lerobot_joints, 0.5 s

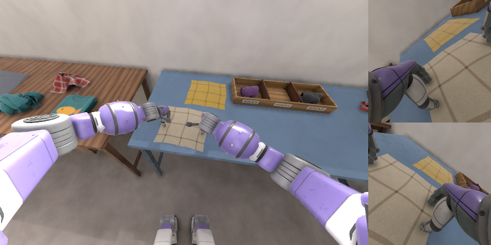R joints 48 26 -58 90 4 -72 69, 508 -109 19, 2 0 -100, 97 -23 2, 55, tips 15 12 124, 21 82 125, 4 82 126, -13 82 122. L joints 74 32 -92 78 29 -41 61, 560 106 19, 2 -1 -100, -97 23 -2, 54, tips 15 -12 125, 21 -82 125, 4 -81 125, -12 -82 122. Torso joints 497. Base. Head 0 54. Camera 122 0 600, 59 0 -81, 0 -100 0
{"right_j1.pos": 47.6, "right_j2.pos": 25.8, "right_j3.pos": -57.8, "right_j4.pos": 90.4, "right_j5.pos": 3.9, "right_j6.pos": -71.9, "right_j7.pos": 69.5, "right_grip.pos": 57, "right_thumb_x.pos": 15.0, "right_thumb_y.pos": 12.0, "right_thumb_z.pos": 124.3, "right_index_x.pos": 21.0, "right_index_y.pos": 81.6, "right_index_z.pos": 125.4, "right_middle_x.pos": 4.1, "right_middle_y.pos": 81.5, "right_middle_z.pos": 125.6, "right_ring_x.pos": -12.6, "right_ring_y.pos": 82.3, "right_ring_z.pos": 121.6, "left_j1.pos": 74.3, "left_j2.pos": 31.7, "left_j3.pos": -91.6, "left_j4.pos": 77.5, "left_j5.pos": 29.3, "left_j6.pos": -40.6, "left_j7.pos": 60.8, "left_grip.pos": 56, "left_thumb_x.pos": 15.3, "left_thumb_y.pos": -12.3, "left_thumb_z.pos": 124.6, "left_index_x.pos": 20.6, "left_index_y.pos": -81.6, "left_index_z.pos": 125.3, "left_middle_x.pos": 3.8, "left_middle_y.pos": -81.2, "left_middle_z.pos": 125.4, "left_ring_x.pos": -12.2, "left_ring_y.pos": -82.4, "left_ring_z.pos": 121.6, "t1.pos": 496.6, "forward.pos": 0.0, "left.pos": 0.0, "turn_left.pos": 0.0, "pan.pos": 0.0, "tilt.pos": 54.0}

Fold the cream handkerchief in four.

{"right_j1.pos": 47.4, "right_j2.pos": 25.5, "right_j3.pos": -57.8, "right_j4.pos": 89.3, "right_j5.pos": 3.6, "right_j6.pos": -70.9, "right_j7.pos": 69.6, "right_grip.pos": 47, "right_thumb_x.pos": 15.4, "right_thumb_y.pos": 20.6, "right_thumb_z.pos": 123.8, "right_index_x.pos": 21.0, "right_index_y.pos": 76.8, "right_index_z.pos": 124.9, "right_middle_x.pos": 4.1, "right_middle_y.pos": 79.0, "right_middle_z.pos": 125.6, "right_ring_x.pos": -12.6, "right_ring_y.pos": 77.5, "right_ring_z.pos": 121.6, "left_j1.pos": 73.8, "left_j2.pos": 31.3, "left_j3.pos": -91.5, "left_j4.pos": 76.5, "left_j5.pos": 29.0, "left_j6.pos": -40.0, "left_j7.pos": 60.8, "left_grip.pos": 48, "left_thumb_x.pos": 15.3, "left_thumb_y.pos": -20.8, "left_thumb_z.pos": 123.6, "left_index_x.pos": 20.6, "left_index_y.pos": -76.8, "left_index_z.pos": 124.8, "left_middle_x.pos": 3.8, "left_middle_y.pos": -79.6, "left_middle_z.pos": 125.4, "left_ring_x.pos": -12.2, "left_ring_y.pos": -77.6, "left_ring_z.pos": 121.6, "t1.pos": 496.6, "forward.pos": 0.1, "left.pos": -0.3, "turn_left.pos": 0.0, "pan.pos": -0.1, "tilt.pos": 54.0}
